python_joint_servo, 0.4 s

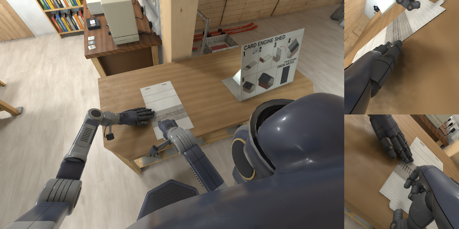R joints 19 -27 -28 120 -17 -53 6, 365 -129 817, 10 0 -99, 99 1 10, 29, tips 16 17 107, 16 77 107, 6 44 74, -10 40 66, -22 39 60. L joints 8 39 -43 45 80 -65 -88, 511 -31 757, 1 -25 -97, 1 97 -25, 33, tips 55 -104 74, 27 -146 94, 5 -158 96, -17 -148 94, -39 -122 85. Torso joints 601. Base. Camera 92 -30 1448, 48 -25 -84, -45 -89 0
right.servo_j([0.330, -0.463, -0.495, 2.090, -0.294, -0.927, 0.109])
right.gripper.move(0.029)
right.move_thumb(0.016, 0.017, 0.107)
right.move_index(0.016, 0.077, 0.107)
right.move_middle(0.006, 0.044, 0.074)
right.move_ring(-0.010, 0.040, 0.066)
right.move_little(-0.022, 0.039, 0.060)
left.servo_j([0.137, 0.687, -0.758, 0.778, 1.398, -1.135, -1.533])
left.gripper.move(0.033)
left.move_thumb(0.055, -0.104, 0.074)
left.move_index(0.027, -0.146, 0.094)
left.move_middle(0.005, -0.158, 0.096)
left.move_ring(-0.017, -0.148, 0.094)
left.move_little(-0.039, -0.122, 0.085)
torso.move(0.601)
base.move(0.000, 0.000, 0.000)

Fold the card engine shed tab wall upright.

right.servo_j([0.329, -0.470, -0.485, 2.068, -0.292, -0.899, 0.110])
right.move_little(-0.021, 0.039, 0.060)
left.servo_j([0.113, 0.694, -0.770, 0.737, 1.376, -1.112, -1.528])
left.gripper.move(0.019)
left.move_index(0.027, -0.141, 0.098)
left.move_middle(0.003, -0.151, 0.104)
left.move_ring(-0.017, -0.144, 0.098)
left.move_little(-0.040, -0.122, 0.086)
torso.move(0.600)
